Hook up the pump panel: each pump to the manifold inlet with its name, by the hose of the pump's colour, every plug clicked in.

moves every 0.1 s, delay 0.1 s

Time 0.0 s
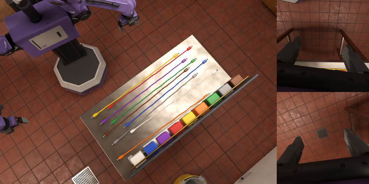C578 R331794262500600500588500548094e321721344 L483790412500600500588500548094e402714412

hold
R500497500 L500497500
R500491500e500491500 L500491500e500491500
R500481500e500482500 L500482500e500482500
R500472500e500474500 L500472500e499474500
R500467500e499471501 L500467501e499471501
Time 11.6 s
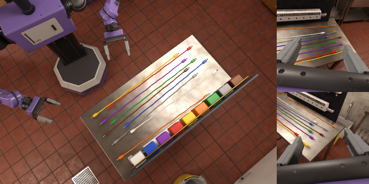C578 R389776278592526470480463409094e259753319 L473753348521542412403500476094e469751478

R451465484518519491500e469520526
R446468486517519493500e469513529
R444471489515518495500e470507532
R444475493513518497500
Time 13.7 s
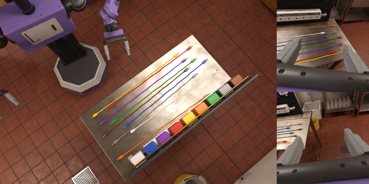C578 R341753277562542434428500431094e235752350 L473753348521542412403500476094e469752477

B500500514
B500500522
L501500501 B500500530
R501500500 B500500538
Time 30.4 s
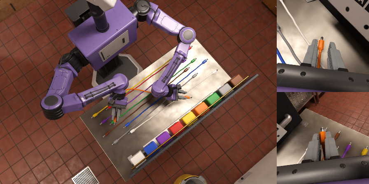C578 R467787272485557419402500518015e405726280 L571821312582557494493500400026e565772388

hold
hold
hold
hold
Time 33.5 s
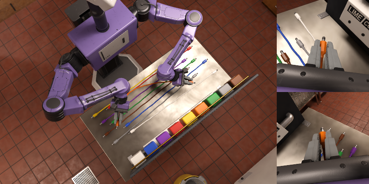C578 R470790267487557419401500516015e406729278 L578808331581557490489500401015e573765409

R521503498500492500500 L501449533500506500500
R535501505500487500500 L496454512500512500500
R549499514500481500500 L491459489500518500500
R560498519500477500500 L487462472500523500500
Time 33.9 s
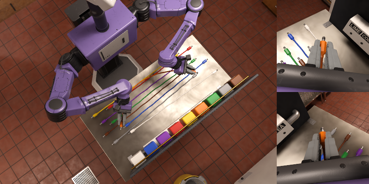C578 R475791266492557418400500509015e408731277 L578792342581558486484500401015e574757424

R566498523500474499500 L483465463500525500500
R568497525500473499500 L481465459500527500500
R569497527500472499500 L480466458500527500500
R570496527500472499500 L480466458499528500500
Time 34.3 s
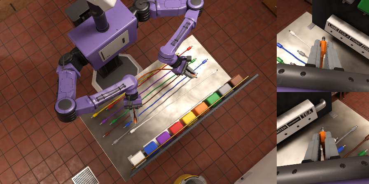C578 R497791273515557419402500481015e418732277 L573779331574558465457500410015e574756424

R570497528501472500500 L480466458499528500500e500506489
R569498527501472500500 L480466458499527500500
R566503523500474500500 L481469459499525500500
R560510515500477499500 L484474460499522500500
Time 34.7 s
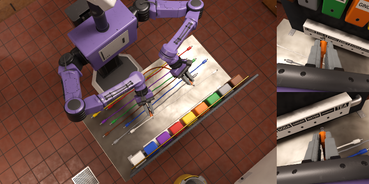C578 R515790280535558426410499457015e427735278 L568770320562558447435500424015e574757420

R551526501500484499500 L489486456499516500500
R541540487500490499500 L495497452
R532547477 L501506451
R525546474 L506511455500502500500
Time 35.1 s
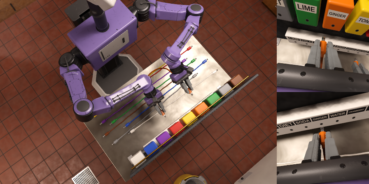C578 R532796282549557434420500440015e435743278 L564764307551557436422500438016e574758413

R517535477 L507510466
R512523484 L507508479
R506512491 L505504490
R503505495
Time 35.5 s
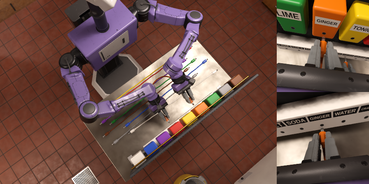C578 R540808275550557435421500439015e439751278 L566767294550558435421500439016e572759404

hold
hold
hold
L500500500
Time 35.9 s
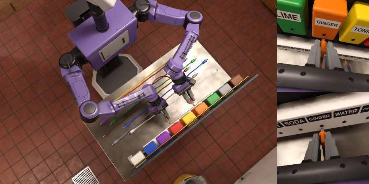C578 R540809274550557435421500439015e439752278 L567768294550557435421500439016e572759404

hold
hold
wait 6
R503500497 L503500496
R506500493500499500500 L506500492
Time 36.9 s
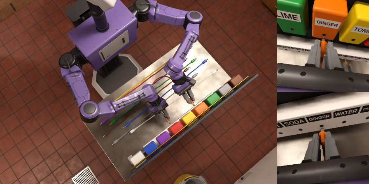C578 R540809274550557435421500439015e439752278 L567768294550557435421500439016e572759404

R508500490 L508500489
R508500489500498500500 L509500488
R506500491 L507500491
hold
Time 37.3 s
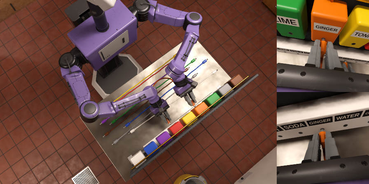C578 R542809272551558436422500438015e439753278 L569768291550558435421500439016e571759402

hold
hold
R504500495
hold
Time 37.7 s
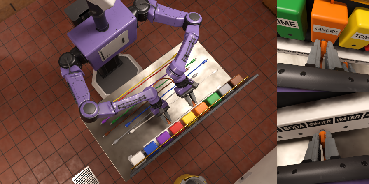C578 R542809271551558436422500437015e439754278 L569768290550558435421500439016e571759401

hold
R507501490 L507502491
R511503485499500499500 L512503486499500499500
R513504481 L515504483
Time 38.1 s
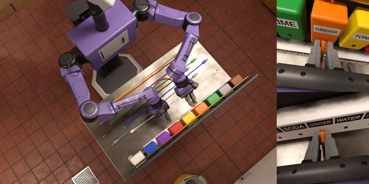C578 R542809271551558436422500437015e439754278 L570768290549558435421500439016e571759401

R515505478498500498500 L517505481498500498500
R515505478 L517505481
L517505481
hold
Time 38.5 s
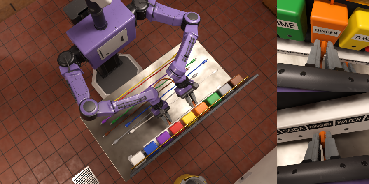C578 R543809269551558436422500437016e440755278 L570768289550558435421500439016e570760399

hold
hold
hold
R504502494499500499500 L505502494499500499500
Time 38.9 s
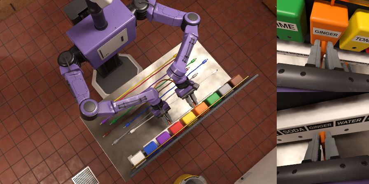C578 R543809269551558436422500438015e440755278 L570768289550558435421500439016e570760399

R498501503 L498500503e503500509
R496500505500500499500 L496500505e503500509
R496500505 Le502501506
L496499504500501501500
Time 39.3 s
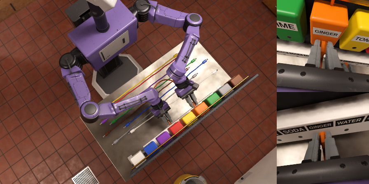C578 R543809269551557436422500438015e439754278 L570768289550557435421500439016e571760400

hold
hold
hold
R498498502500500500500 L498498502500500500500 B500500500
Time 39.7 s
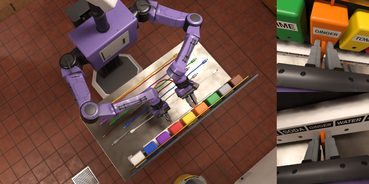C578 R543809269552557436422501438015e439754277 L570768289550557434420500439016e571760401

hold
hold
hold
R499499501 L499499501
hold
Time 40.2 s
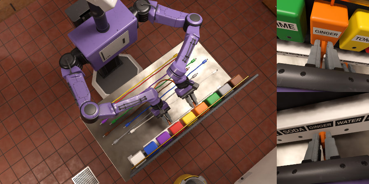C578 R543809269552557436422501438015e439754277 L570768289550557434420500439016e571760401

hold
hold
hold
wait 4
R499499500500500500511 L499499500500500500511
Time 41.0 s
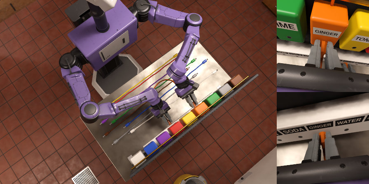C578 R543809269552557436422501438015e439754277 L570768289550557434420500439016e571760401

hold
hold
R500500500 L500500500
R498498503 L498498504
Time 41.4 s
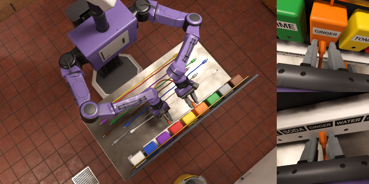C578 R543809269552557436422501437026e439754277 L570768289550557434420500439027e571760401

R494494509500500501500 L494491511501500500500
R489483515 L490482522
R485468519 L488472534
R484453521 L489468544500499500500
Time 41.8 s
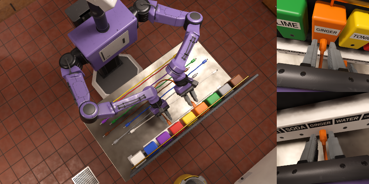C578 R541807272551557436422500437026e438752277 L568765293550557435420500439027e572759402

R485441521 L494471549500496500500
R485435520 L501480547500492501500
R486431519 L508489539500486500500
R485430518 L512497531500482500500
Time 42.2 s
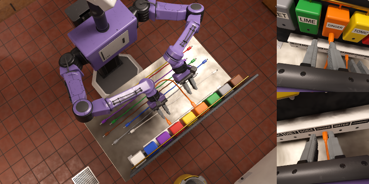C578 R537792278551557436422500437026e434743278 L567757305552557436422500437027e573754411

R485430517 L514501525501479500500
R481437512500503500500 L515503523501478500500
R475450502500508500500 L515503523500478500500
R467467491500514500500 L515504523500478500500
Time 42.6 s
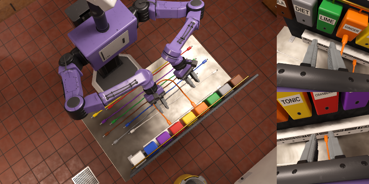C578 R531768283551557435421500438026e430732280 L571757315565557450439500421027e573749414

R459481479500520500500 L515504523500478500500
R453492471500525500500 L514504522500478500500
R449498467500527500500 L514504522500478500500
R448500466500528500500 L513504523500478500500
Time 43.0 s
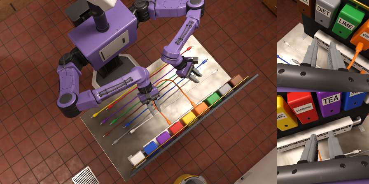C578 R521762278539557428412500452026e424725282 L575758322574557464456500410027e572745414

R448500466500528500500 L514503523500478500500
R447500466500528501500 L513503524500478500500
R447501467500528501500 L513504523500478500500
R447501467500529501500 L513504523500478500500
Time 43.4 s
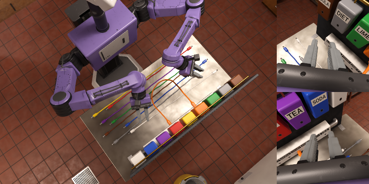C578 R505762268517557420402501479026e417722283 L579759329580557482478500403027e571740414

R447501467500529500500 L512504523500478500500
R447501467500529500500 L512503523501478500500
R447501468500528500500 L512503524501478500500e490477499
R447501468500528500500 L512503524500478500500e488476499
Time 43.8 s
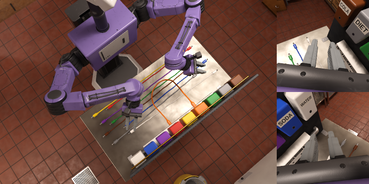C578 R487762257490558419401500513026e412719284 L584761337582557503504500400027e569735413

R447500469500528500500 L511504524500478500500e488476499
R450505471500528500500 L510507522500478500500e489480497
R457513475500526501500 L509515519500480500500e491486494
R467528481500523501500 L506529514500481500500e495494490
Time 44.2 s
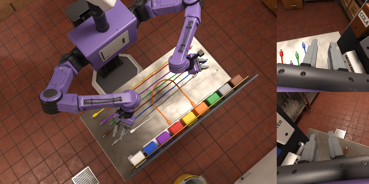C578 R471763247467558426409500541026e407718285 L587762344579557522527500404027e565728413

R481546488500519501500 L503548508500484500500e498503482
R493562495499515501500 L500563502500485500500e500511474
R501573499500513500500 L498573499500487500500e502519470
R504578501500512500500 L497578497500487500500
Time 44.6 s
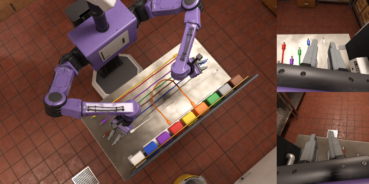C578 R465776243452558434419500559026e409722282 L588776346574557536544500410027e564728408

R505579502500512500500 L496579497500488501500
R504579503500511500500 L495579497500488501500
R505579504500511500500 L495579497500488500500
R505574504500510500500 L495574497500489500500
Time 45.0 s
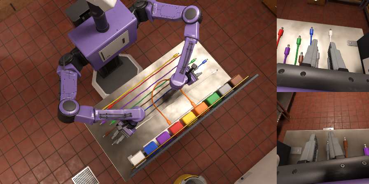C578 R467798244444557440426500568026e419734277 L587798345569557544554500416027e566738398

R504563503500509500500 L495563498500491500500
R502546502500507499500 L496546498499493500500
R501527502 L498527499
hold
